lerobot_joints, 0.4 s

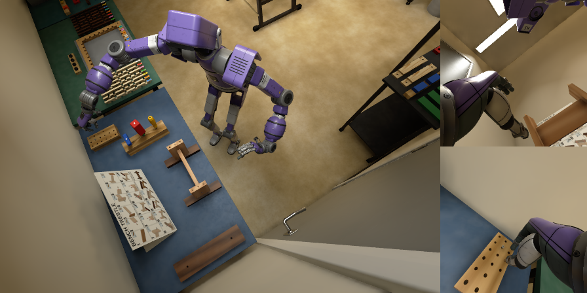R joints 99 63 -87 66 66 -48 39, 604 -495 939, 0 1 -100, 91 -42 0, 6, tips 15 31 125, 16 61 125, 6 44 75, -10 40 66. L joints -9 37 5 84 10 79 30, 336 323 932, 87 -48 1, 3 4 -100, 87, tips 15 4 124, 21 -98 125, 4 -98 125, -12 -98 122. Torso joints 462. Base. Camera 711 501 2111, -29 -23 -93, -50 87 -6
{"right_j1.pos": 98.7, "right_j2.pos": 62.7, "right_j3.pos": -87.2, "right_j4.pos": 66.5, "right_j5.pos": 65.8, "right_j6.pos": -47.7, "right_j7.pos": 39.0, "right_grip.pos": 6, "right_thumb_x.pos": 15.2, "right_thumb_y.pos": 31.3, "right_thumb_z.pos": 124.7, "right_index_x.pos": 15.9, "right_index_y.pos": 61.4, "right_index_z.pos": 125.2, "right_middle_x.pos": 6.0, "right_middle_y.pos": 43.7, "right_middle_z.pos": 74.6, "right_ring_x.pos": -10.0, "right_ring_y.pos": 40.1, "right_ring_z.pos": 66.1, "left_j1.pos": -8.8, "left_j2.pos": 36.8, "left_j3.pos": 4.9, "left_j4.pos": 84.3, "left_j5.pos": 9.8, "left_j6.pos": 79.1, "left_j7.pos": 29.7, "left_grip.pos": 91, "left_thumb_x.pos": 15.0, "left_thumb_y.pos": 4.2, "left_thumb_z.pos": 124.4, "left_index_x.pos": 20.7, "left_index_y.pos": -97.5, "left_index_z.pos": 125.0, "left_middle_x.pos": 3.9, "left_middle_y.pos": -98.3, "left_middle_z.pos": 125.3, "left_ring_x.pos": -12.1, "left_ring_y.pos": -98.5, "left_ring_z.pos": 121.8, "t1.pos": 461.8, "forward.pos": 0.0, "left.pos": 0.0, "turn_left.pos": 0.0}

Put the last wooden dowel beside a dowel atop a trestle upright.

{"right_j1.pos": 94.7, "right_j2.pos": 57.8, "right_j3.pos": -86.7, "right_j4.pos": 55.3, "right_j5.pos": 65.5, "right_j6.pos": -43.6, "right_j7.pos": 39.9, "right_grip.pos": 7, "right_thumb_x.pos": 15.1, "right_thumb_y.pos": 31.4, "right_thumb_z.pos": 124.7, "right_index_x.pos": 15.7, "right_index_y.pos": 61.9, "right_index_z.pos": 125.2, "right_middle_x.pos": 5.9, "right_middle_y.pos": 44.2, "right_middle_z.pos": 74.3, "right_ring_x.pos": -10.7, "right_ring_y.pos": 40.1, "right_ring_z.pos": 66.1, "left_j1.pos": -8.8, "left_j2.pos": 36.8, "left_j3.pos": 4.9, "left_j4.pos": 84.3, "left_j5.pos": 9.8, "left_j6.pos": 79.2, "left_j7.pos": 29.7, "left_grip.pos": 91, "left_thumb_x.pos": 15.1, "left_thumb_y.pos": 4.7, "left_thumb_z.pos": 124.5, "left_index_x.pos": 20.8, "left_index_y.pos": -97.5, "left_index_z.pos": 125.0, "left_middle_x.pos": 3.9, "left_middle_y.pos": -98.7, "left_middle_z.pos": 125.3, "left_ring_x.pos": -12.1, "left_ring_y.pos": -98.3, "left_ring_z.pos": 121.8, "t1.pos": 461.7, "forward.pos": 0.0, "left.pos": 0.1, "turn_left.pos": 0.0}
